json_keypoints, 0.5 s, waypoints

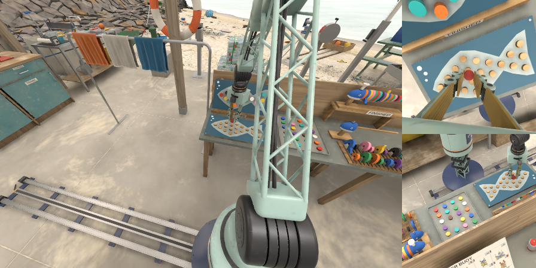R 641 -406 91, -1 -1 -100, -95 -32 1, 30. Base. Camera 50 173 772, 60 -32 -73, -46 -89 0
{"arm": {"points": [642.3, -404.8, 211.1, 664.9, -398.3, 90.8, 617.9, -414.4, 91.4]}, "base": [0.0, 0.0, 0.000]}

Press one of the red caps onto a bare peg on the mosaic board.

{"arm": {"points": [702.3, -311.7, 200.9, 711.6, -308.4, 80.8, 692.7, -314.9, 80.9]}, "base": [-0.1, 0.0, 0.000]}
